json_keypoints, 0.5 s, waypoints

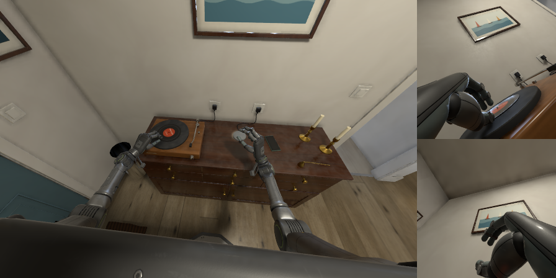R 674 -122 1036, 65 75 8, 9 -18 98, 42, tips 18 26 148, 28 86 149, 8 85 149, -12 48 78, -25 47 71. L 706 406 895, 74 -33 -59, -54 24 -81, 12, tips 18 -45 149, 30 -75 148, 9 -75 149, -12 -51 67, -26 -50 61. Camera 133 9 1611, 65 6 -76, 10 -100 0
{"right": {"points": [595.7, -212.0, 1027.1, 671.3, -116.0, 1006.3, 677.0, -127.1, 1066.5], "thumb": [17.9, 26.2, 147.6], "index": [28.2, 85.7, 149.1], "middle": [7.7, 85.4, 148.9], "ring": [-11.6, 47.5, 78.5], "little": [-25.5, 46.6, 71.2]}, "left": {"points": [617.4, 445.1, 965.8, 697.0, 409.4, 881.8, 714.4, 401.7, 907.7], "thumb": [18.4, -45.0, 148.7], "index": [30.1, -74.9, 148.4], "middle": [9.2, -75.0, 148.7], "ring": [-12.0, -50.8, 67.0], "little": [-25.6, -49.7, 60.8]}}

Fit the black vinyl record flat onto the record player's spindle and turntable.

{"right": {"points": [595.7, -211.9, 1027.1, 671.2, -116.0, 1006.5, 676.9, -127.1, 1066.5], "thumb": [18.1, 26.1, 147.7], "ring": [-11.6, 47.4, 78.4], "little": [-25.2, 46.6, 71.3]}, "left": {"points": [572.7, 465.2, 1023.7, 652.0, 429.6, 939.3, 670.1, 421.6, 966.3], "thumb": [18.3, -45.2, 149.1], "index": [27.0, -76.1, 149.4], "middle": [5.5, -76.8, 149.3], "ring": [-12.4, -50.3, 67.0], "little": [-25.3, -49.2, 61.1]}}
